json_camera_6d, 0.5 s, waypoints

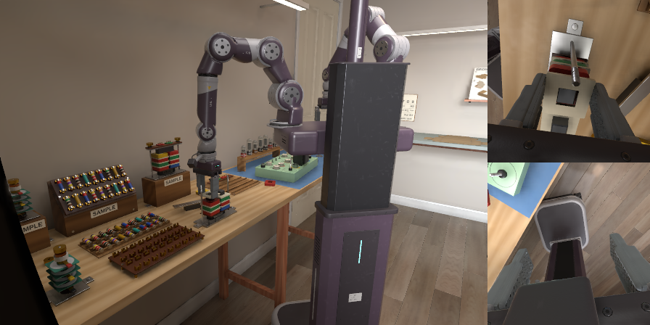R 394 -179 1429, 0 97 26, 99 -4 15, 94. L -129 109 1098, 0 97 26, -80 -15 58, 53. Base. Camera 498, 0 -97 -26
{"right": {"position": [0.394, -0.179, 1.429], "rotation": [-0.155, -0.253, 0.955, 0.988, -0.042, 0.149], "gripper": 0.094}, "left": {"position": [-0.129, 0.109, 1.098], "rotation": [-0.598, 0.206, -0.774, -0.801, -0.153, 0.579], "gripper": 0.053}, "base": [0.000, 0.000, 0.000]}

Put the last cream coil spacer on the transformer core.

{"right": {"position": [0.394, -0.179, 1.429], "rotation": [-0.155, -0.252, 0.955, 0.988, -0.042, 0.149], "gripper": 0.094}, "left": {"position": [-0.130, 0.127, 1.102], "rotation": [-0.598, 0.207, -0.774, -0.801, -0.153, 0.578], "gripper": 0.043}, "base": [0.000, 0.000, 0.000]}
